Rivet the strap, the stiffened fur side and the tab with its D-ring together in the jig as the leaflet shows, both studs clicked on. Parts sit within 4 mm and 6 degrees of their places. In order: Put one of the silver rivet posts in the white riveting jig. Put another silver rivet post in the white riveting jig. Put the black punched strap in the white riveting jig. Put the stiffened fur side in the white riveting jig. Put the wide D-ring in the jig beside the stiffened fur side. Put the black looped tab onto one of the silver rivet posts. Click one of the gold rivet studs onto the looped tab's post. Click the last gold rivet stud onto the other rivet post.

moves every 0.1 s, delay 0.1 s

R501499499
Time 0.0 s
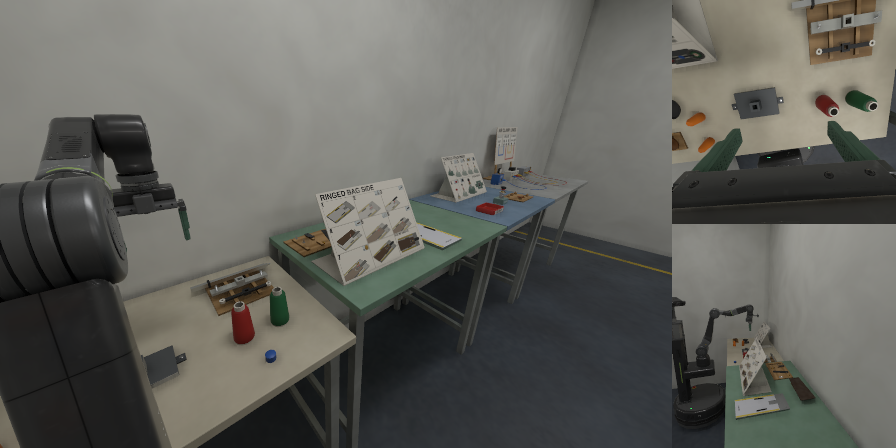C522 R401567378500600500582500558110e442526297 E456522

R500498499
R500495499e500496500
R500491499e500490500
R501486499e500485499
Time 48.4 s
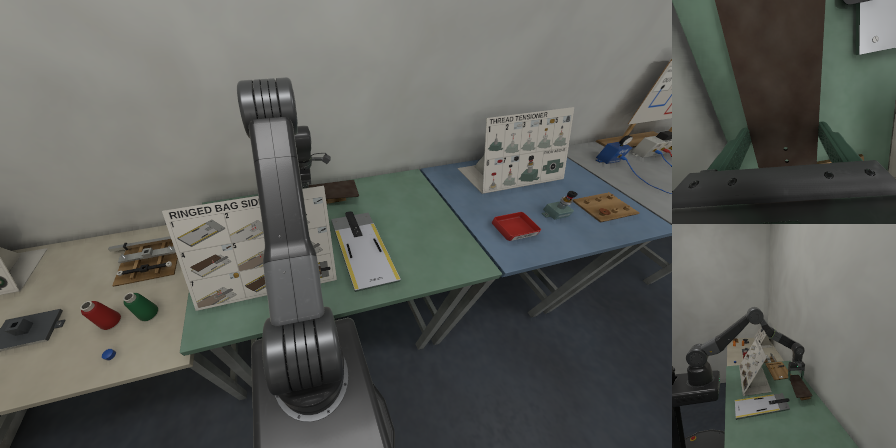C547 R475666441500600500508500400085e475550367 E486547

R541496470500529500500
R541496470499529499500
R541496469499529499500
R540497469500530500500
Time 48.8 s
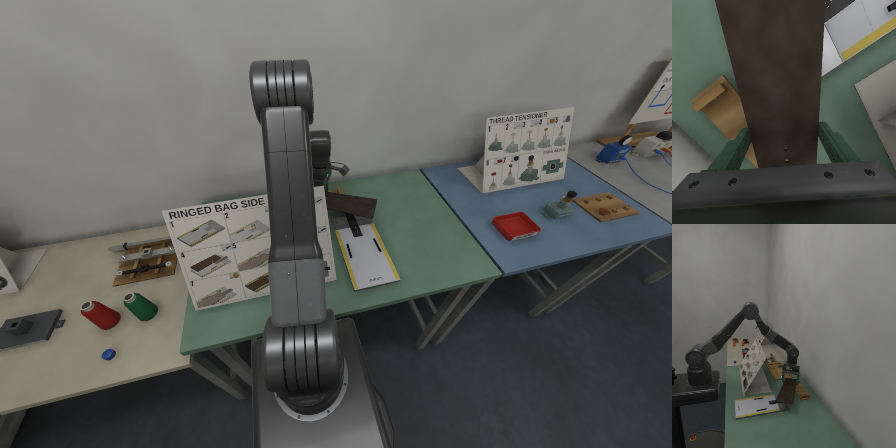C547 R495665427500600500460500408085e484542361 E486547

R539497467500530500500
R537498466500529499500
R534500464500529499500
R531501461500530500500
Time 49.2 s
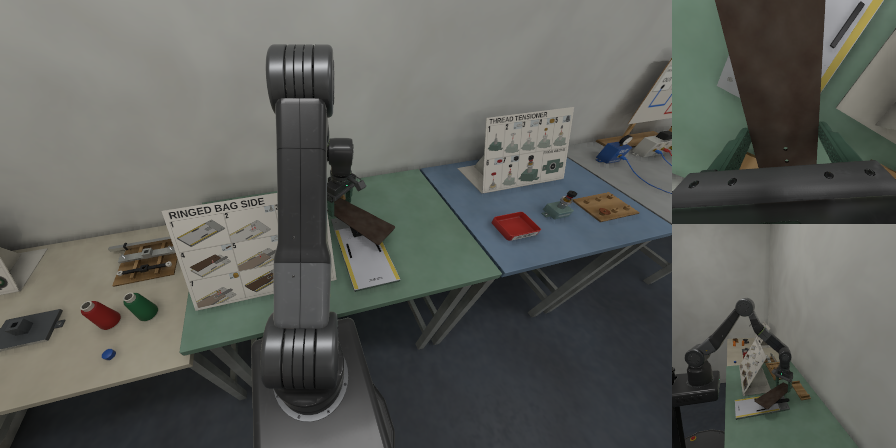C547 R511664413500600501424500435085e493536355 E486547

R528502459499530500500
R524505460499528499500
R517510469499521499500
R510513480500513500500
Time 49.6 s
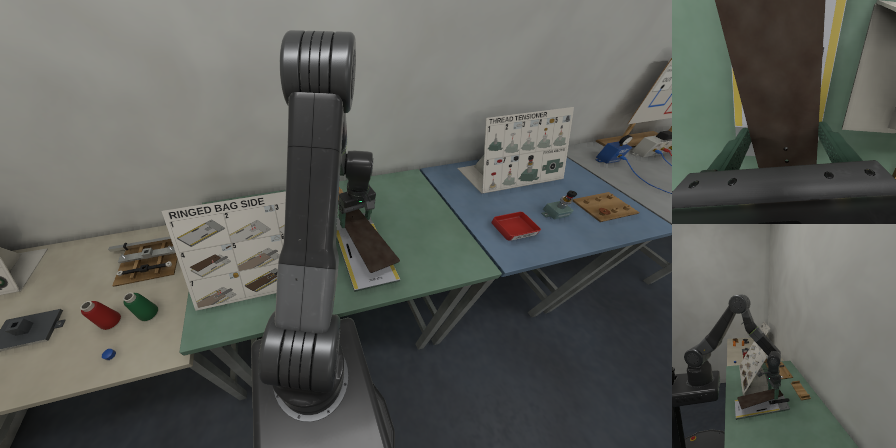C547 R522667398500600500405500469085e499532351 E486547

R504509490500506500500
R501503496
hold
hold
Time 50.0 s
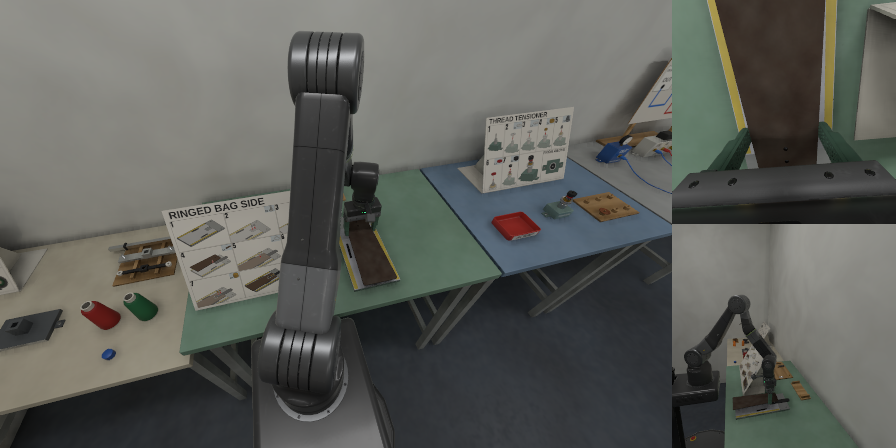C547 R523670396500600500403500474085e500533351 E486547

hold
hold
R499499499
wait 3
R499508499
R499517498500501500500
R500517499
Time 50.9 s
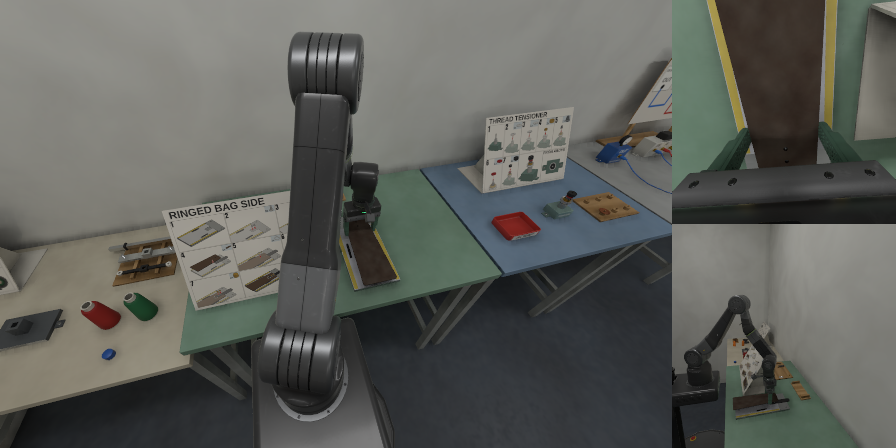C547 R523672396500600500403500475085e500535354 E486547

R500510499
R500506499
R499506498
R499505499
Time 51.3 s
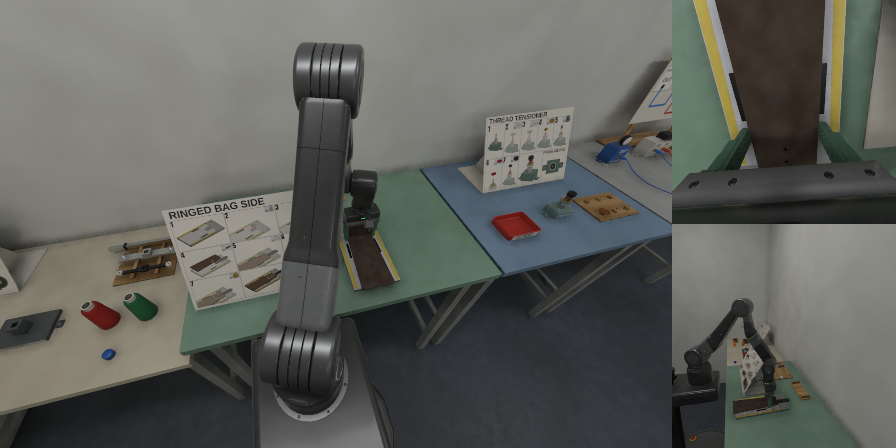C547 R523677396500600500403500475085e501538357 E486547

R499502499
R500500499
hold
hold
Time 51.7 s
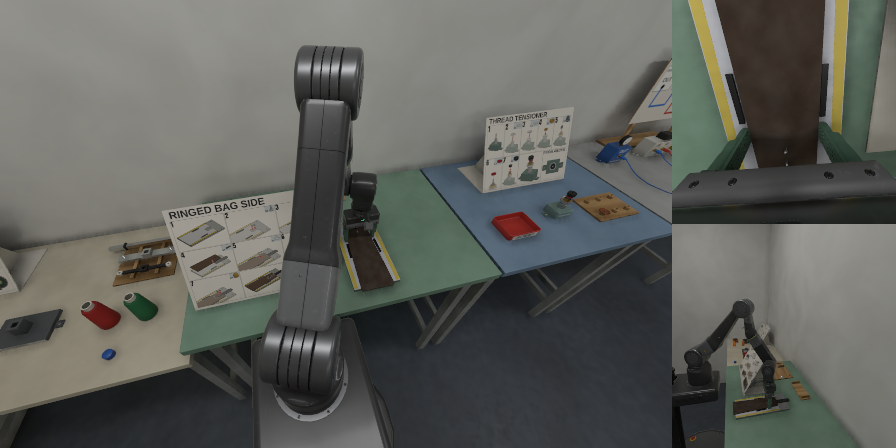C547 R523678396500600500403500475085e501538357 E486547

R500500499500500500511
hold
hold
hold
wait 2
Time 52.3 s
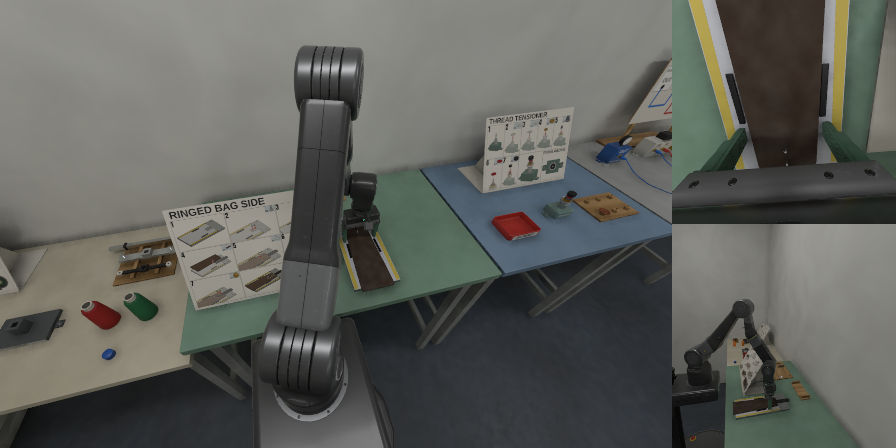C547 R523678396500600500403500475096e501538357 E486547

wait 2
R499485499
R498471501500498500494
R494467507500493500500
R487472515500486500483
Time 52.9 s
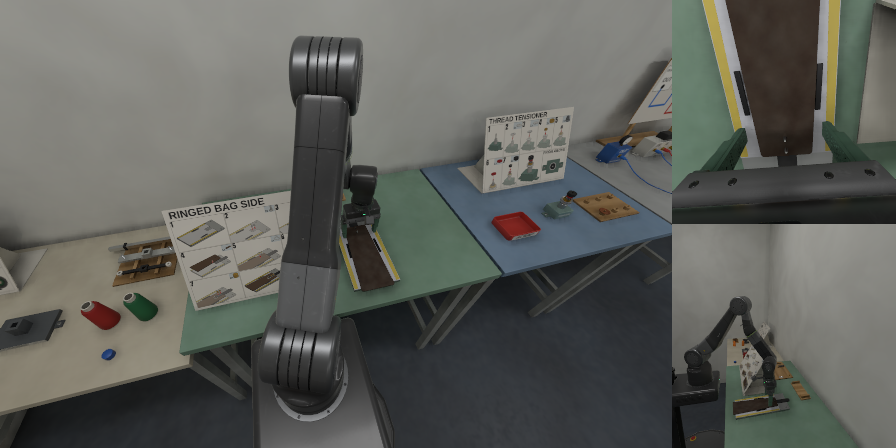C547 R522669397500600500404500471096e499533352 E486547

R479477526500476500500
R472482533500469500487
R466488532500468500500
R461492527500469500493
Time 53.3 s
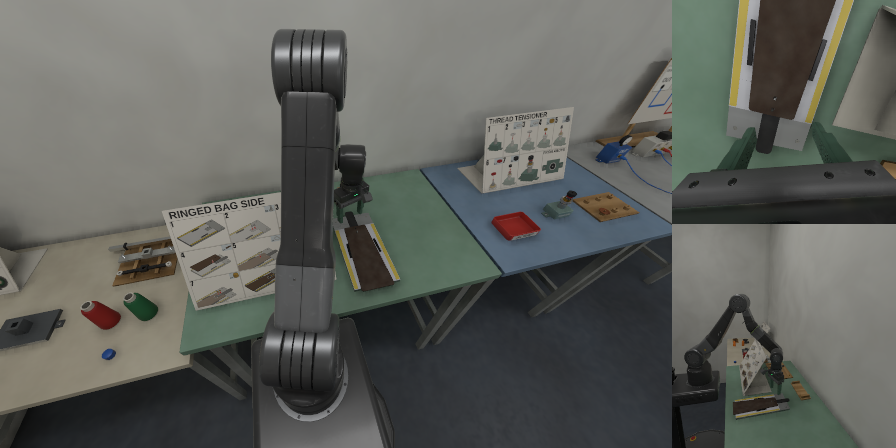C547 R511661410500600500424500435071e492533352 E486547

R457496519500472500500
R454499513500474500496
R451502508501477501500
R448505504500478501495
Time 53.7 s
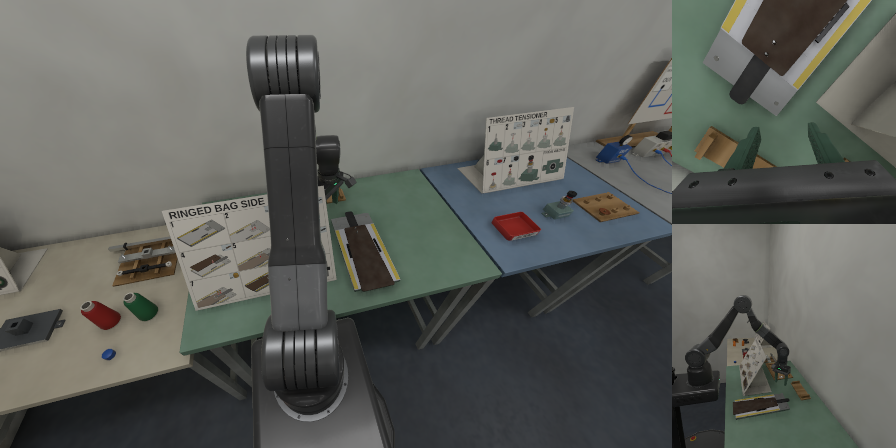C547 R491661416500600500454500411060e482535353 E486547

R447506502500479500500
R447507502500479500495
R448506502500479501500
R448506502500479501495
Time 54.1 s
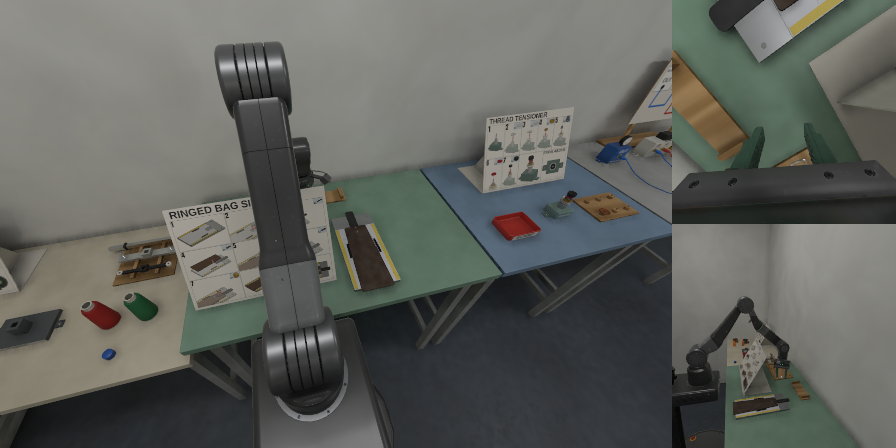C547 R466664417500600500489500401045e470538354 E486547

R448507501501479501500
R451508501501480500500
R463511501500485500500
R477514501500491501500
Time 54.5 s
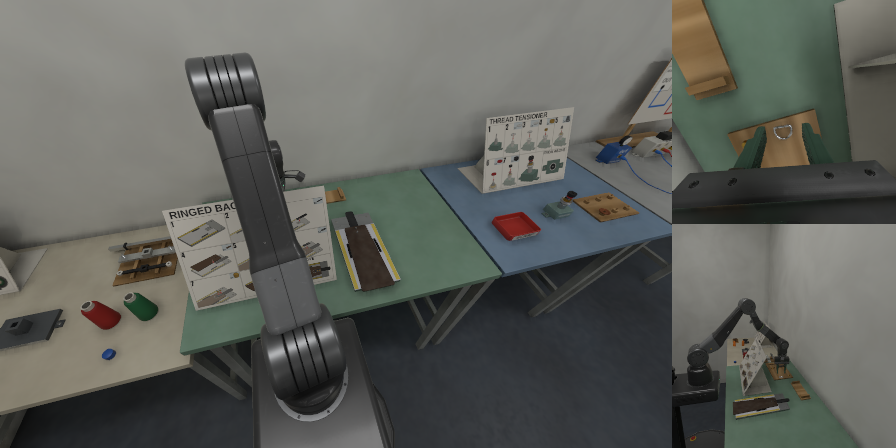C547 R449668418501600500513500401045e459542355 E486547

R490510500500496501500
hold
hold
hold
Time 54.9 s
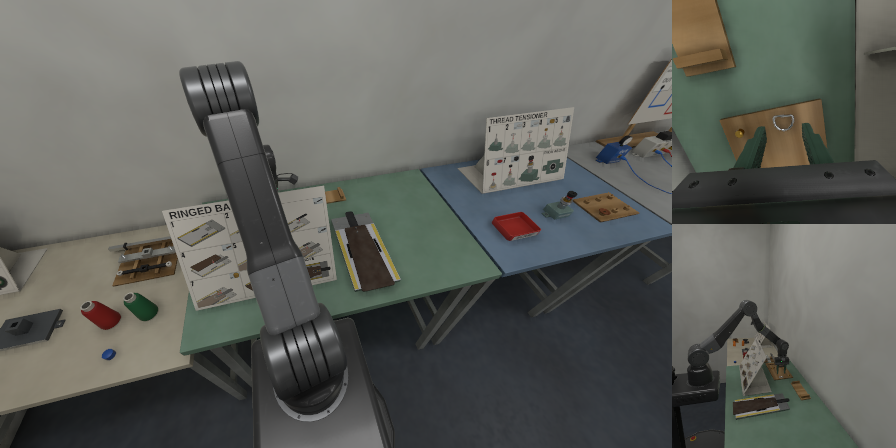C547 R446671418500600500517500401045e457544356 E486547

R501500500
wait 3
R501499499
R502499499
hold
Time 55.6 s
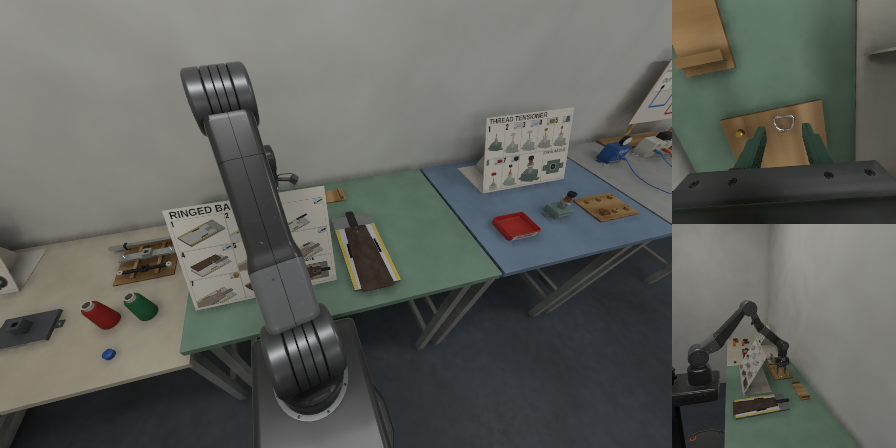C547 R446671418500600500516500401045e457544356 E486547

hold
hold
R500512499
R500523499500501500500
R500522499
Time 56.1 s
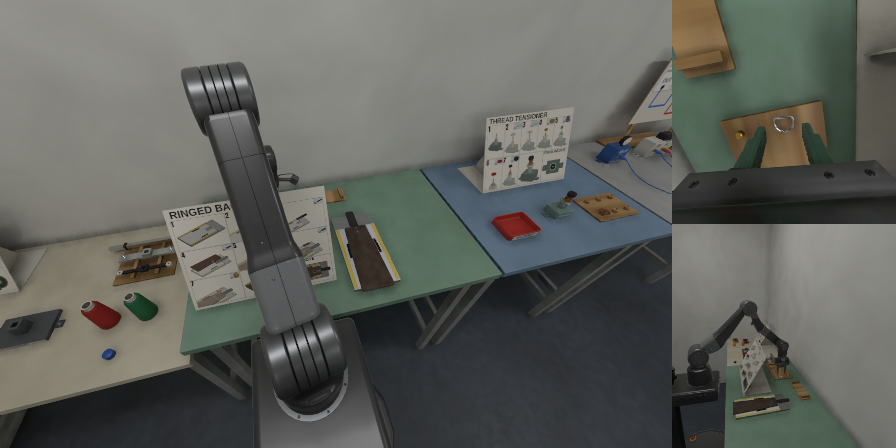C547 R446674418500600500516500401045e456547359 E486547

R500511500
R500504499
R500502499
hold
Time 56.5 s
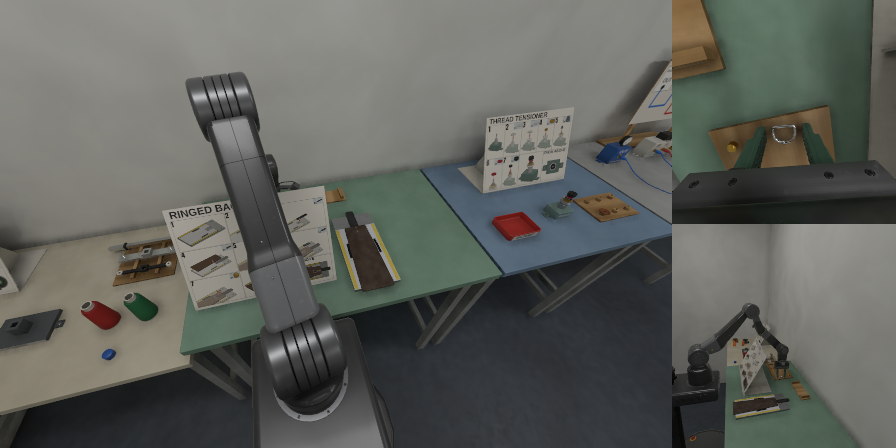C547 R446679418500600500515500401045e455549360 E486547

hold
R501499499500500500460
R501500499500500500460
R501500499500500500460
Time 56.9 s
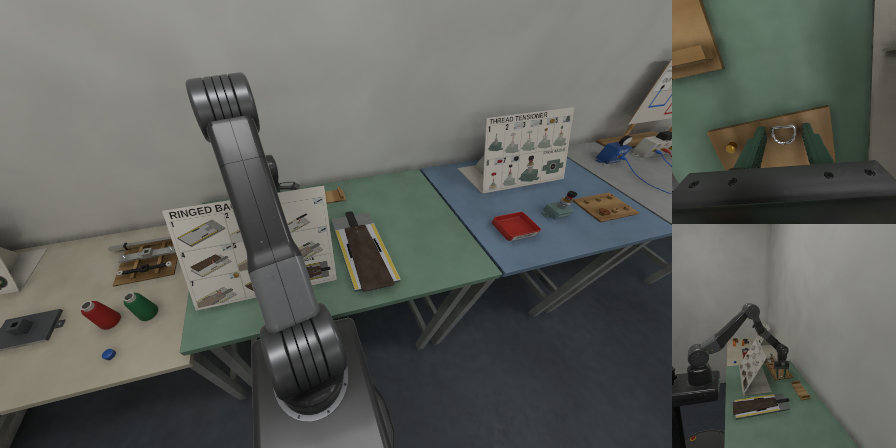C547 R446679418500600500515500401033e455549360 E486547

R500500499500500500467
hold
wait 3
R501485499
R502472499
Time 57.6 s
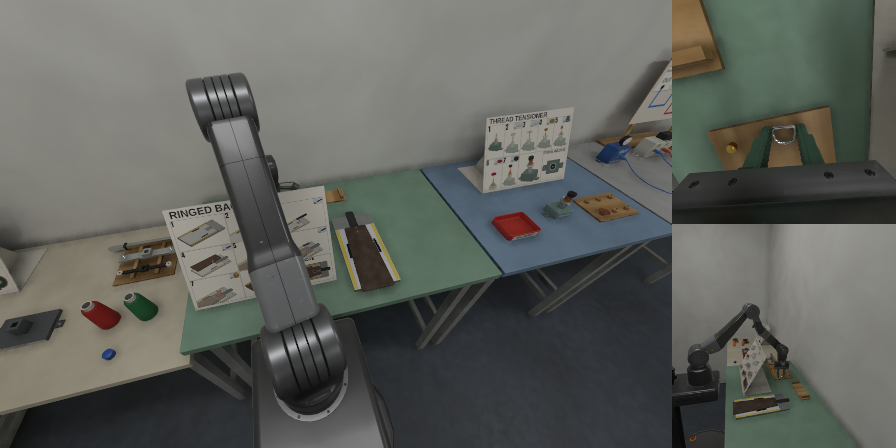C547 R446678418500600500515500401032e456548359 E486547

R508468499500496500500
R516474500500491500500
R530484501500483500500
R542492500500476500500
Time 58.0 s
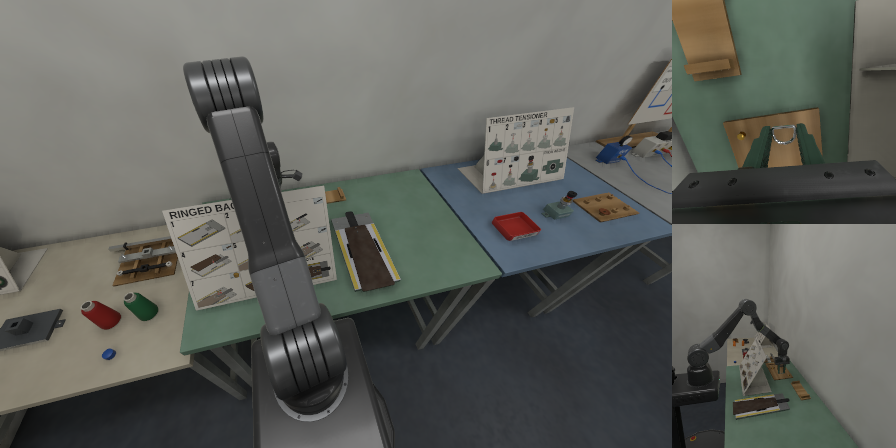C547 R453667418500600500529500404032e461541355 E486547

R549497500500471500500
R551498500500469500500
R552499501500469500500
R552499501500469500500
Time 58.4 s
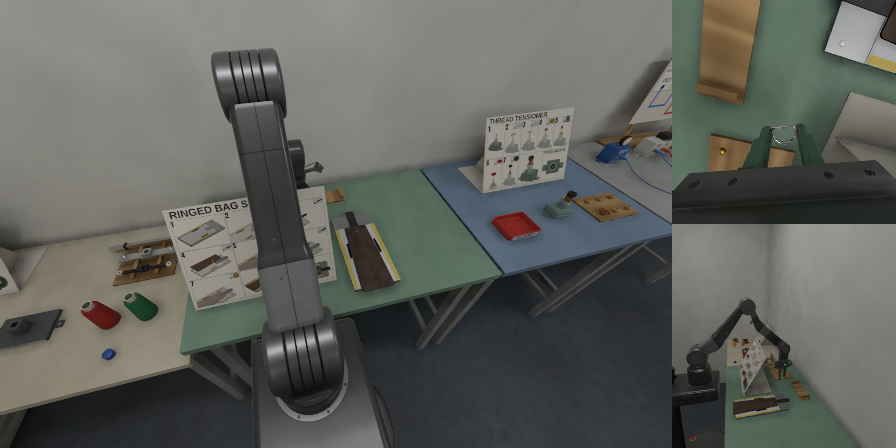C547 R474666419499600500567500426032e473539357 E486547

R552499500500469499500
R552499500501469499500
R551498499501470500500
R549498497500470500500
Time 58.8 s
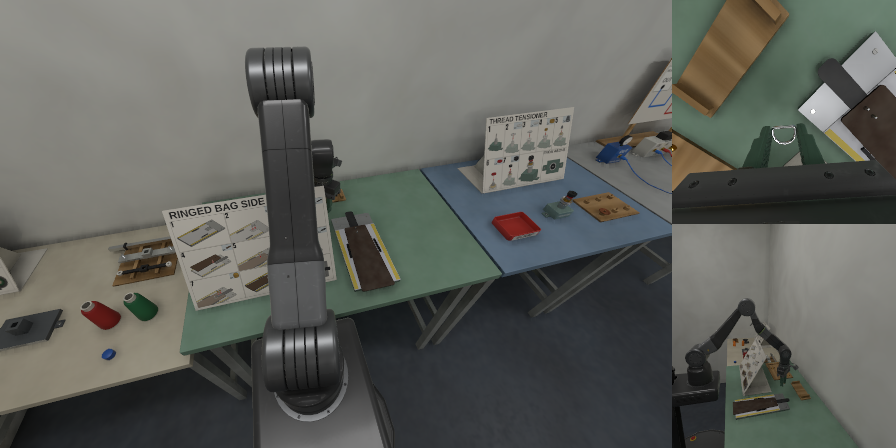C547 R496666420499600500593501463032e485539358 E486547

R545498491500472499500
R540499484500474499500
R534498475500476499500
R528498467500479499500
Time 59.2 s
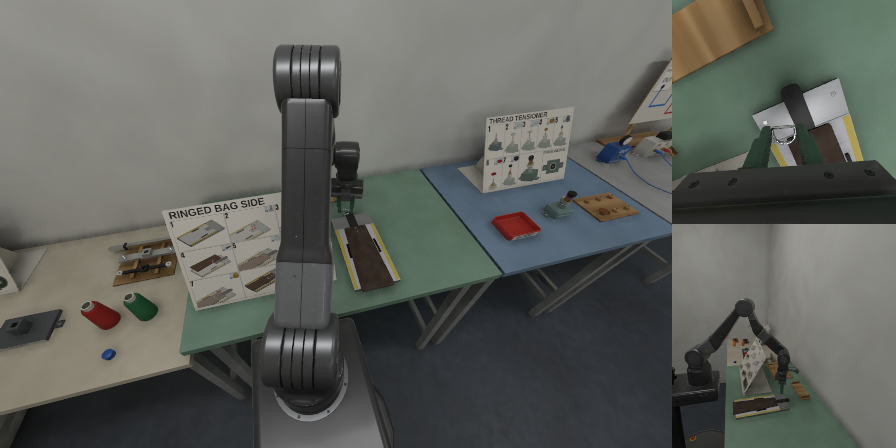C547 R516666412500600500600500505032e494537356 E486547

R522498459500482500500
R518499456500484500500
R512504465500489500500
R506510478500493500500
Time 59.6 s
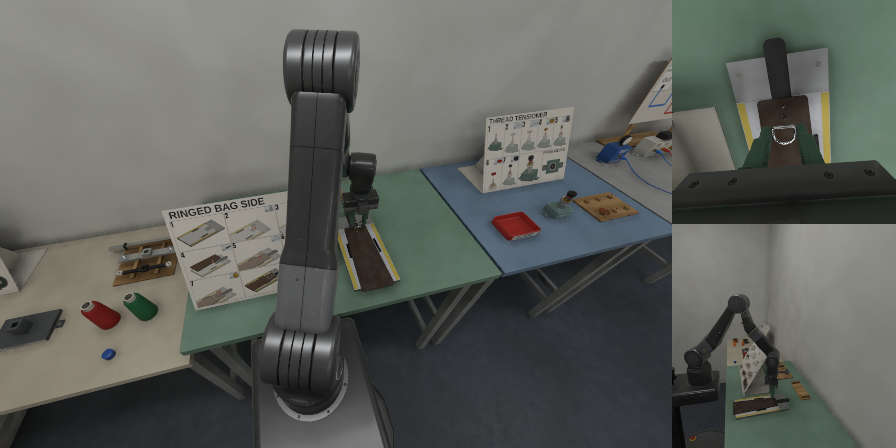C547 R522666398499600500597500524032e499532350 E486547

R503509490
hold
R499499498500500499500
R499499499
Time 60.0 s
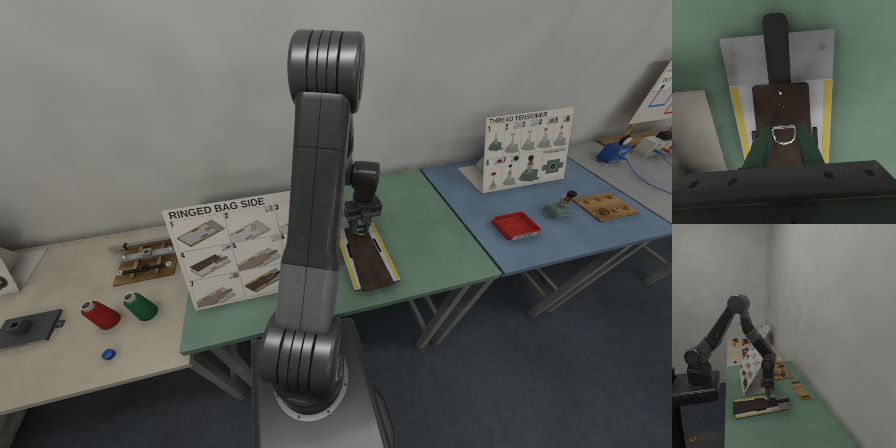C547 R523669395500600500596500527032e500532350 E486547

hold
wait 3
R499499498
R498499498
hold
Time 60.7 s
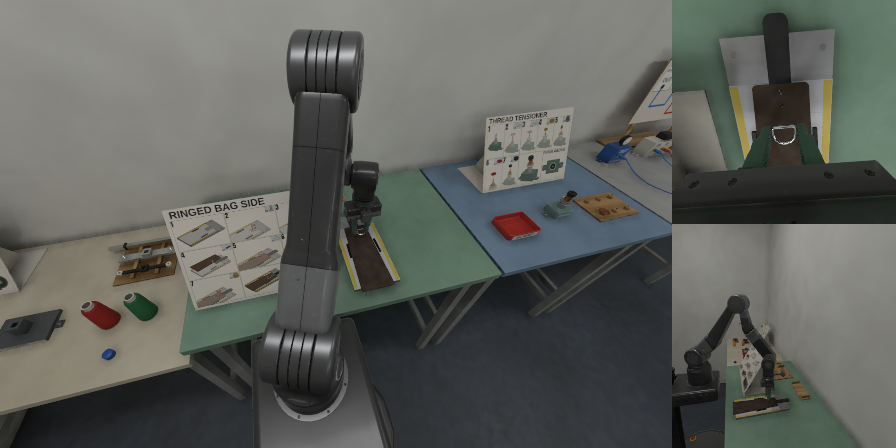C547 R523669395500600500596500527032e500532350 E486547

hold
R500499499
hold
R500506499
R500519499
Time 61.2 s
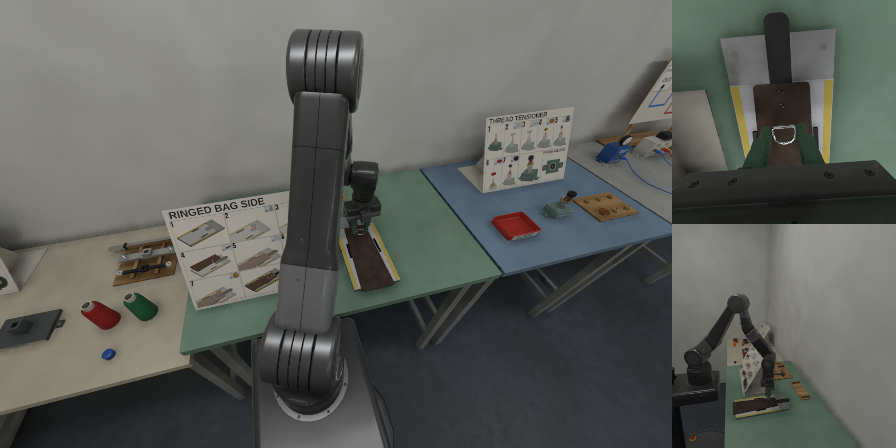C547 R523671395500600500596500527032e500533351 E486547

R500523499
R500515499
R500506499
R499502499
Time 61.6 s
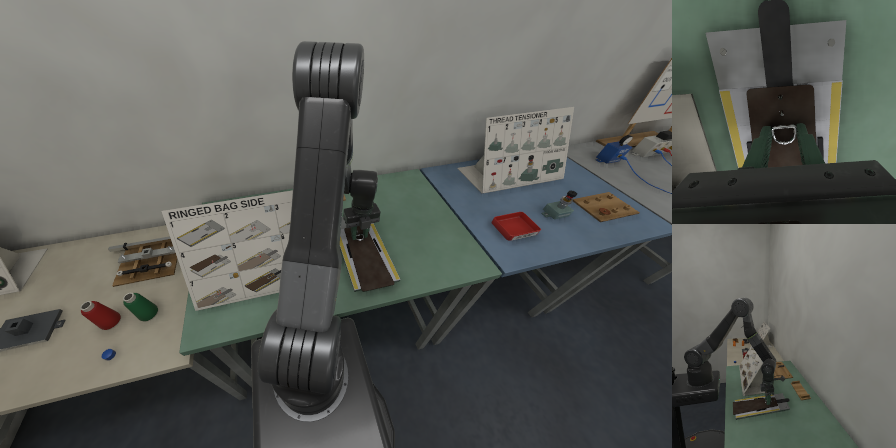C547 R523677395500600500596500527032e501537356 E486547

R499501499
hold
R500500499
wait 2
R499499499500501500510
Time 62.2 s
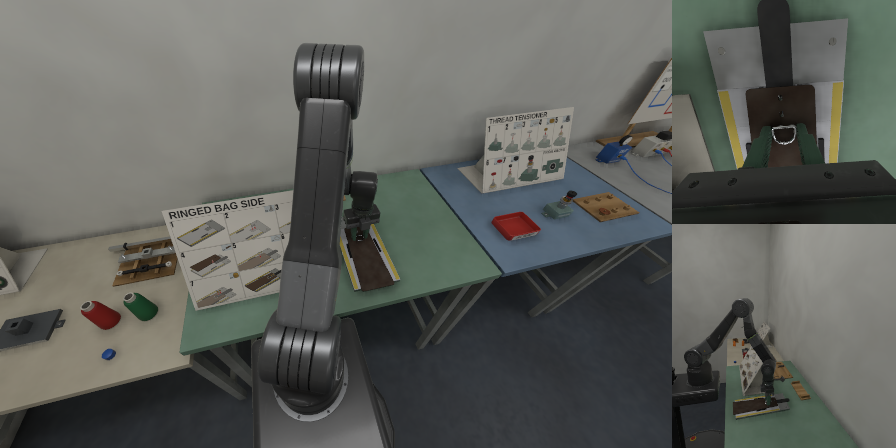C547 R523677395500600500596500527032e501538356 E486547

hold
R499499499500500500500
hold
hold
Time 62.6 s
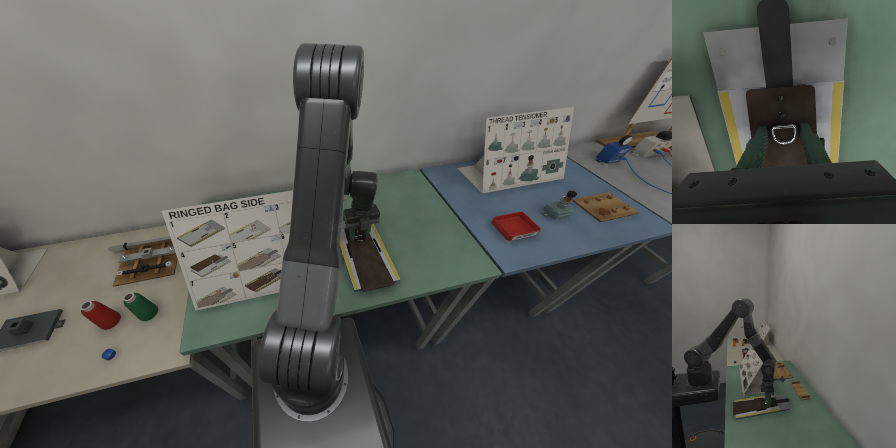C547 R523677395500600500596500526042e501538356 E486547

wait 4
R500485499
R498472502
R493471511
R487480522500500500497
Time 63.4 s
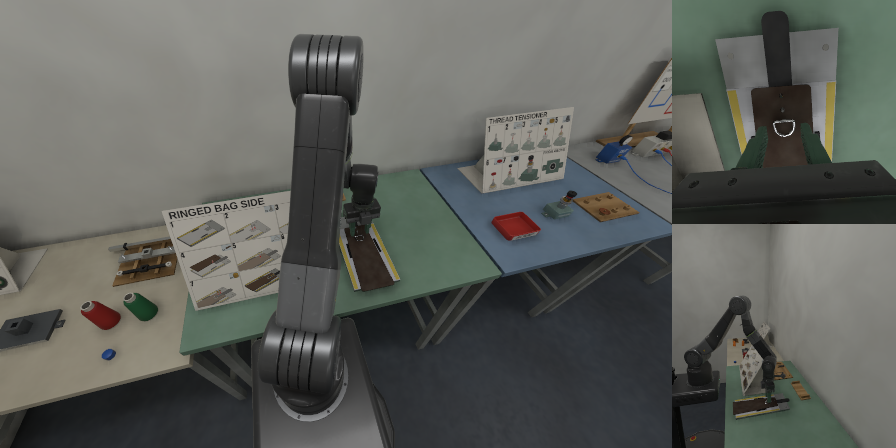C547 R521668399500600500596500526042e499533352 E486547

R481489534
R475495541
R470498539500499500500
R467498533
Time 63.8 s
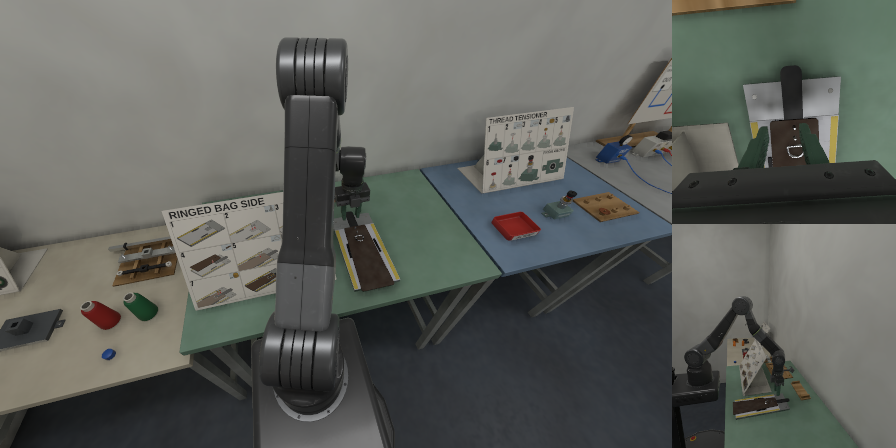C547 R510666415500600499596500527039e493537356 E486547

R462497524
R457498517
R452498510
R449499504501500501497
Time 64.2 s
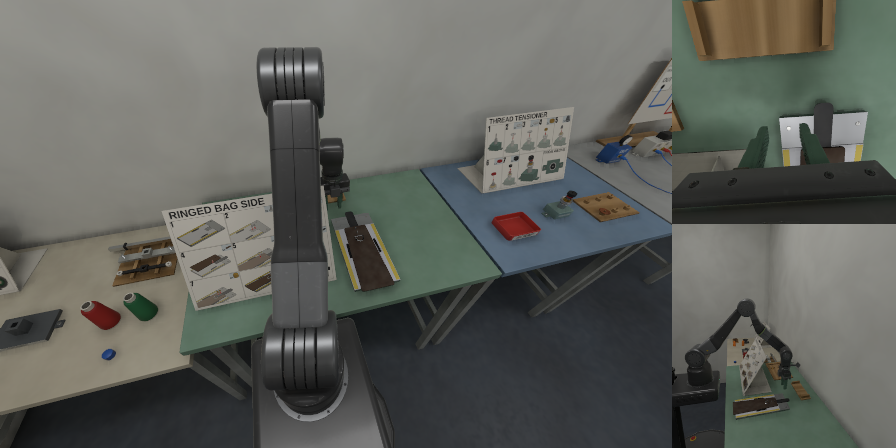C547 R491665421500600500596500527039e483539358 E486547

R447499501
R447499500
R447499500
R447499499500499500500
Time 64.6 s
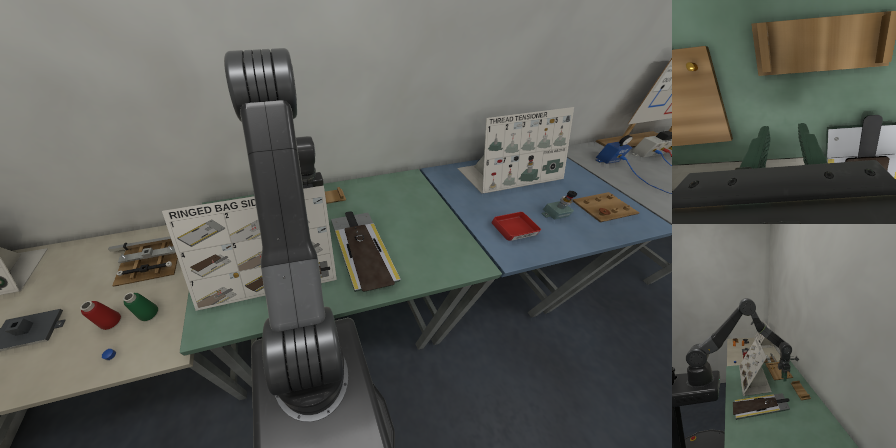C547 R471665422500600501596500527036e471540357 E486547

R447499499
R446499500
R447499500
R447499500
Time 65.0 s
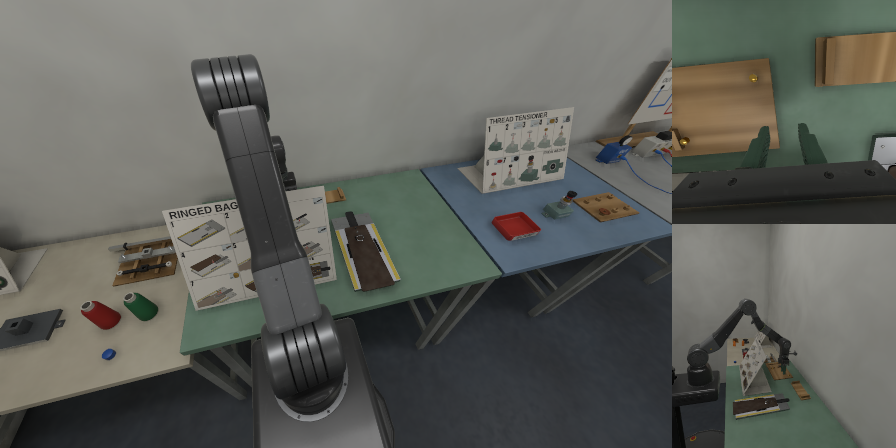C547 R448665422500600500596499528036e459542355 E486547

R447500500
R447500500
R448499500
R448499500
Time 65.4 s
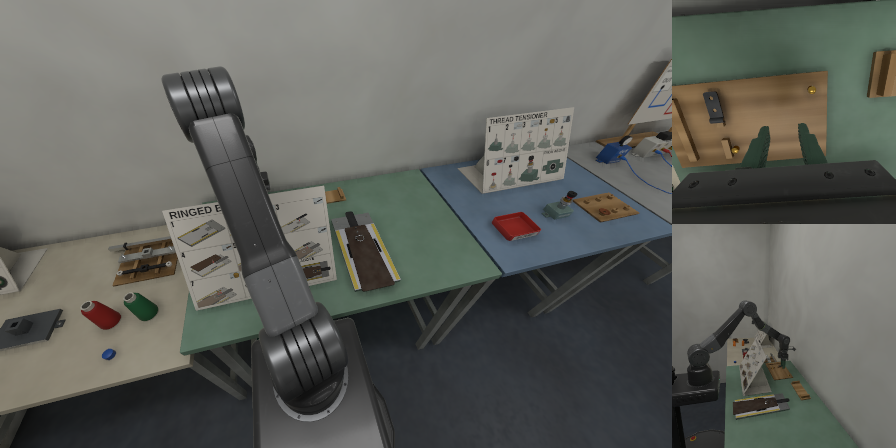C547 R426665422501600500596499528036e448547354 E486547

R448499500
R451501500
R463506499
R477511499
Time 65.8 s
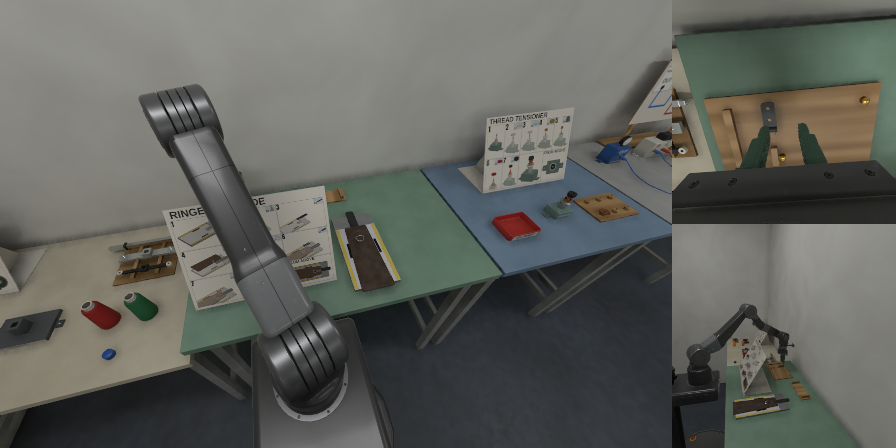C547 R405666422501600500596499528036e437553353 E486547

R490509500
hold
hold
hold
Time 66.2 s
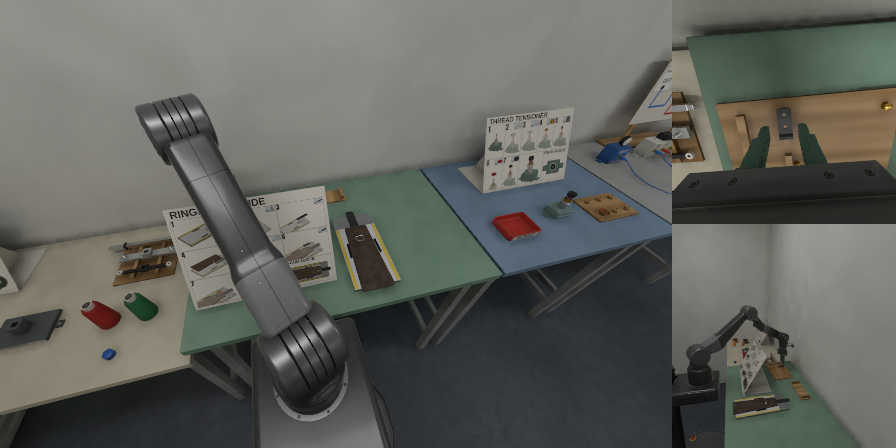C547 R402669422500600501596500528036e435556353 E486547

hold
hold
R503499500
hold
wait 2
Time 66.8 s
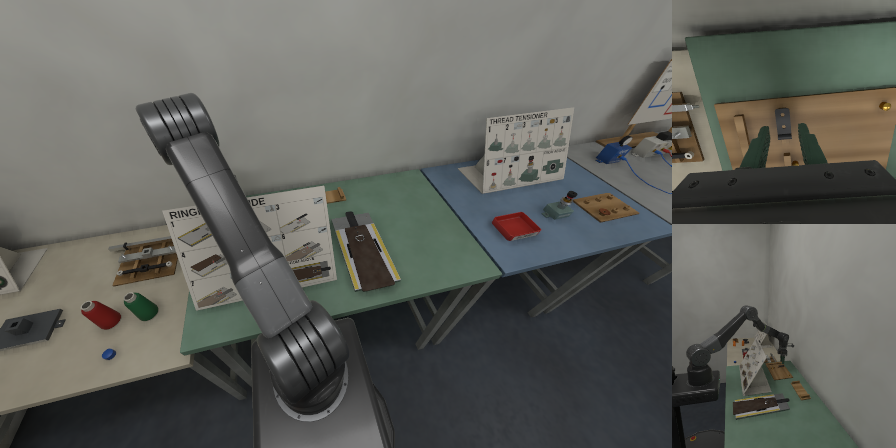C547 R403669422500600501596500528036e436556354 E486547

R500512499500499500500
R500524499
R500522499
R501510499
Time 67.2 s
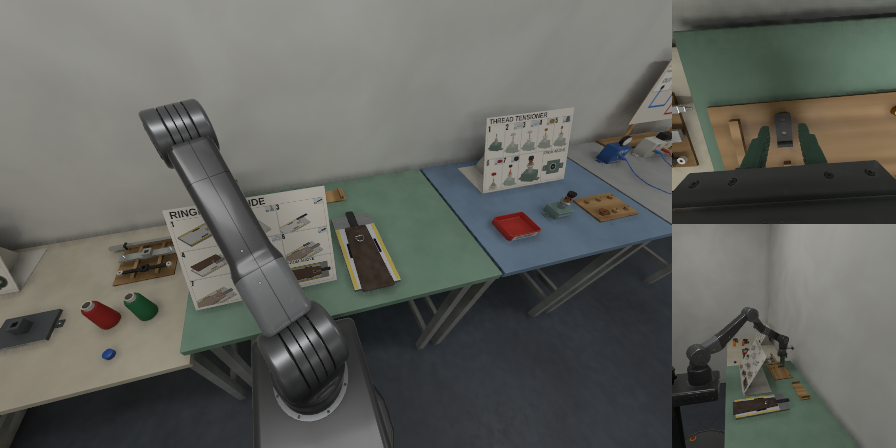C547 R403676422500600500596500529036e434560355 E486547

R501503499
R501502499
hold
hold
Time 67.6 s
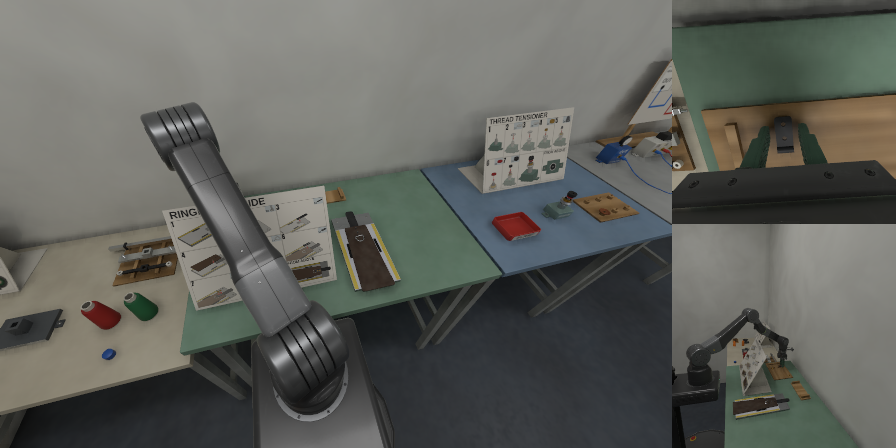C547 R403677422500600500596500529036e434561356 E486547

R501499499500500500464
hold
hold
hold
hold
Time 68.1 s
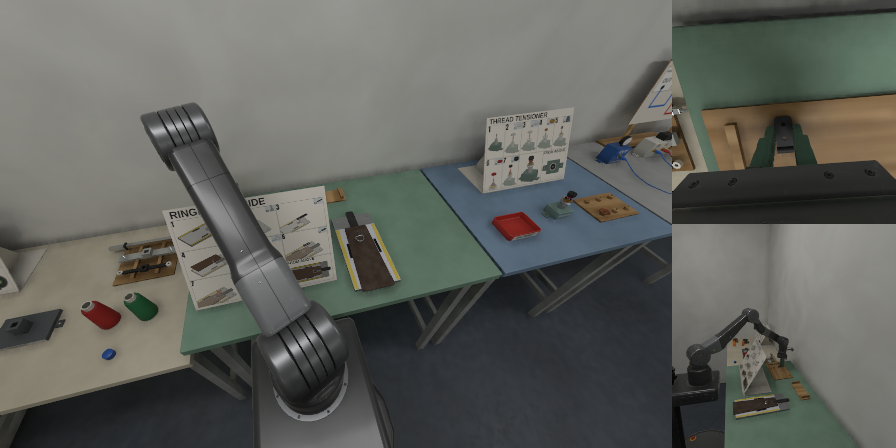C547 R403677422500600500596500529021e434561356 E486547

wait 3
R502485500
R504472500
R515470499500499500500
R527480498
R540490499500498500500
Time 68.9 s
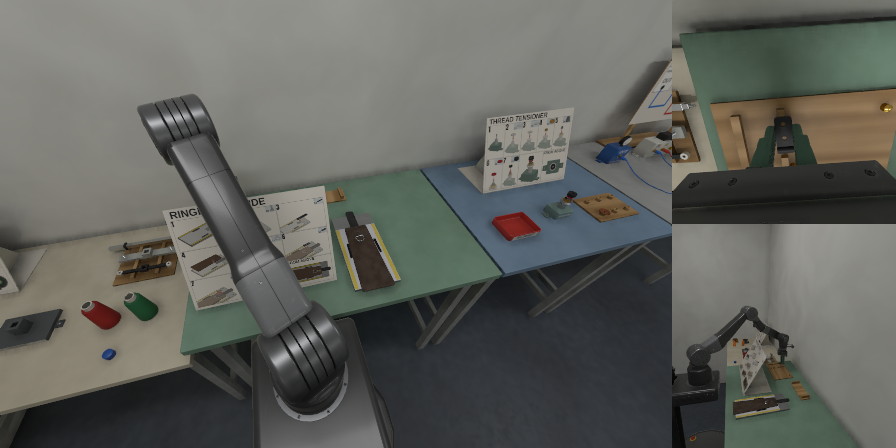C547 R407668422500600501596500530021e439553354 E486547

R550496500500497500500
R554498499500497500500
R555499499500498500500
R555499499500498500500
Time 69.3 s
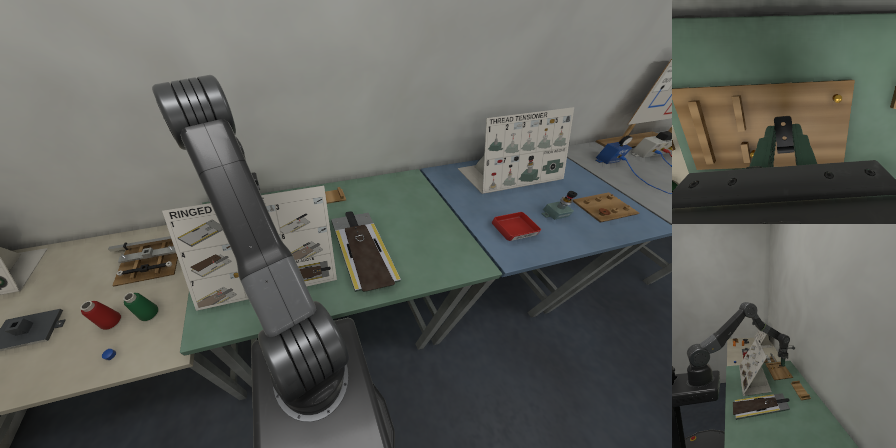C547 R427666422500600500594500533021e450546355 E486547

R554499499500497500500
R554499499500497500500
R554499499500498499500
R554499499500498499500
